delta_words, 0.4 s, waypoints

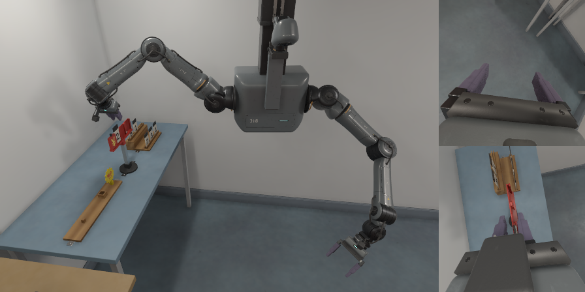R -529 615 1275, 9 83 55, 99 0 -16, 26. L 491 1078 753, -65 71 -26, -54 -19 82, 94. Base. Camera 1718, -1 53 85, 100 2 0

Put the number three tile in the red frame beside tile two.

R right 36 down 35 away 154 tipnear 1 tipleft 1 L right 0 B500500500
